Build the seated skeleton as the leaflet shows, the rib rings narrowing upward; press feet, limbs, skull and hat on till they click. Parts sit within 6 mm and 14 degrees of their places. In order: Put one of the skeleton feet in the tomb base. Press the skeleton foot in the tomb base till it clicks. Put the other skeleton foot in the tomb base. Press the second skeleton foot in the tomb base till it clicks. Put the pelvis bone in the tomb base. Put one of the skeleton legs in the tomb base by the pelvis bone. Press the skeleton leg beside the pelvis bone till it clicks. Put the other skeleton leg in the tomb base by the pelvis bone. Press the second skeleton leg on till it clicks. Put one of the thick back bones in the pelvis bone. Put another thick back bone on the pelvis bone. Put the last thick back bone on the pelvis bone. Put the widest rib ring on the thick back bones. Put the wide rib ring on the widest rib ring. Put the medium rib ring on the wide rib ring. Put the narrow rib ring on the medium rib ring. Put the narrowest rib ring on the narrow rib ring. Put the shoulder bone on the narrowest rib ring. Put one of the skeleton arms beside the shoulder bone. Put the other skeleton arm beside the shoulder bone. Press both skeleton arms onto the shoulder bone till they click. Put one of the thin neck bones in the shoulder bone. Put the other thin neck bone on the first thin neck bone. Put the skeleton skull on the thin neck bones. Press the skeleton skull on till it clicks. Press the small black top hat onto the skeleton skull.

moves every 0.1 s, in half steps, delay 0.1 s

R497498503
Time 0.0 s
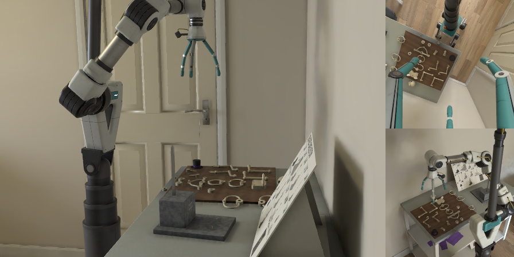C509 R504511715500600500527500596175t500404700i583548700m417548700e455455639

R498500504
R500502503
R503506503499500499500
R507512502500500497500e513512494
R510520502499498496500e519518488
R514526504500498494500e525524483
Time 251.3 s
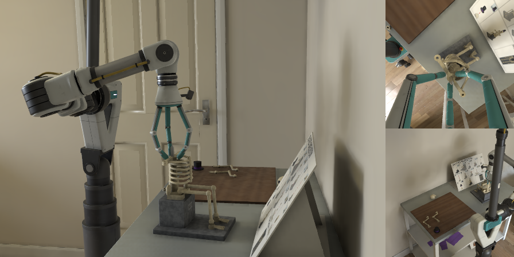C509 R484564555503600498518497402029t500480699i520512700m483511699e398518546

Rt500499500
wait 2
R499472501t500494500i504502500m495503500e500486503
R498444504e508478503
R503412516501494499500
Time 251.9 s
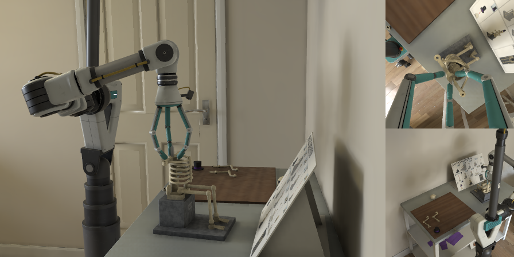C509 R484564555502600498517497402033t500477699i520512700m480512699e398517546

R509404532506486498500
R523438562510478496500
R535486591512472495500
R544524610513468494500
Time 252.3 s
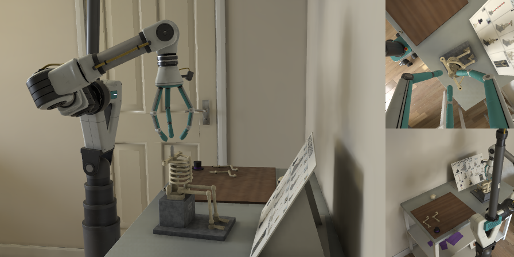C509 R486550559504600501524500403042t500472699i523513700m476514699e402512547

R548540618515466492500
R546544619515464492500e535510504
R545544620515462490500e537510505
R545544618516460488500e535514504
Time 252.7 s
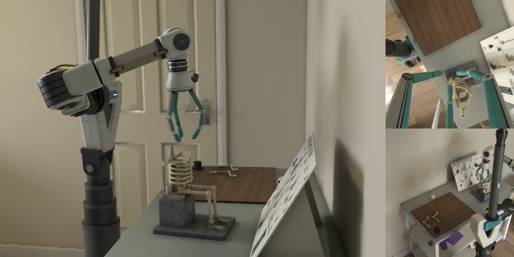C509 R494555579507599510543506410042t500472699i523513700m476514699e409513548

R545544618518460487500e539518505
R547546616516460485500e542520508
R545546618515460484500e542522508
R545544618517460483500e546528510
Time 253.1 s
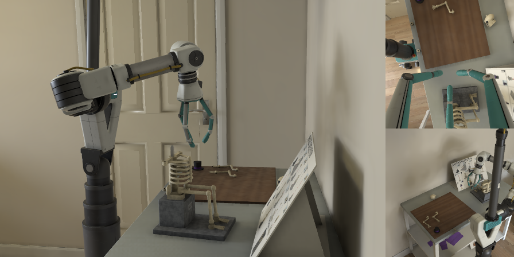C509 R503563600510597521564510423042t500472699i523513700m476514699e417515549

R544544616515460481500e549526513
R545544615515462481500
R545544615516462478500
R544544616516462478500
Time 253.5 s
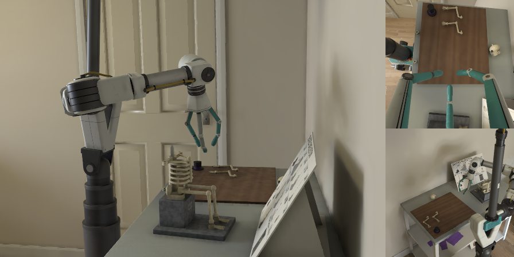C509 R511571620513594532581508442042t500472699i523513700m476514699e427518552

R545546615514462477500
R547546616513464475500e558540526
R547546616514464474500e554542527
R545546618513464472500
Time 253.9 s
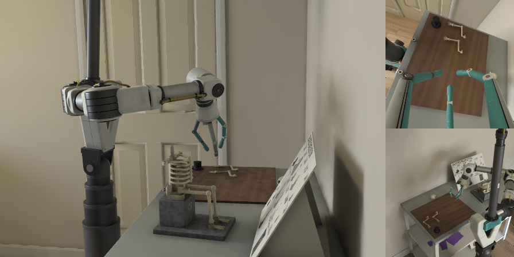C509 R519579641516589543593501462042t500472699i523513700m476514699e438525556

R545546618513466472500
R545546618512468474500
R546546619510470472500
R548546618510472472500e559552552
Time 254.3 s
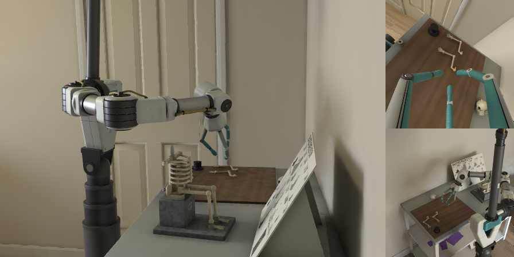C509 R528587662519582553598488482042t500472699i523513700m476514699e449533563

R545548618510472472500
R541550610509476474500
R538550600507478478500
R529546581505484482500
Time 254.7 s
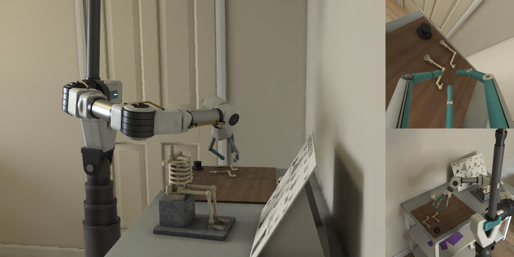C509 R536596682522576562596474498042t500472699i523513700m476514699e459542573

R519540558505490488500
R509526532
hold
R500502506
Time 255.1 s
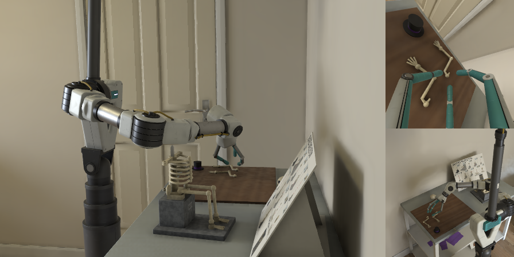C509 R541603694523572566594466504042t500472699i523513700m476514699e464549580

R498498504499500499500
hold
hold
hold
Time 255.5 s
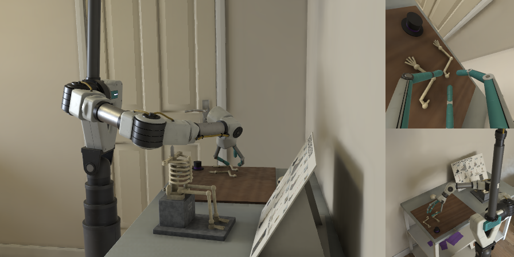C509 R541603694524572566594465504042t500472699i523513700m476514699e464550580

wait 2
R501510513
R504524523
R507534532
R509534532
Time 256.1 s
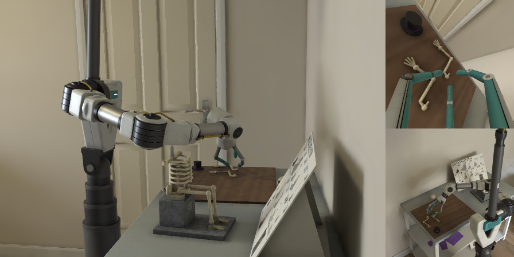C509 R541605696524572566594465505042t500472699i523513700m476514699e465550582

R508530530
R507524526
R505514517
hold
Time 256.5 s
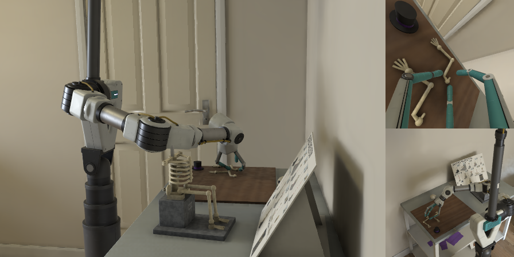C509 R543611700523572565594465505042t500472699i523513700m476514699e468554586

Rt500500501
hold
hold
Rt500502500i497499500m502499500
Rt500505500i496497500m506496500
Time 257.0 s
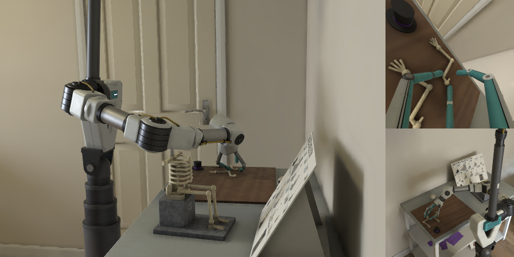C509 R543611701523572566594465504041t500474699i523513700m476514699e468554587

Ri496497500m503498500
Rt500505500i496497500m504498500
Rt500501500i499500500m501499500
Rt500504498i495498498m506495498
Rt500503499
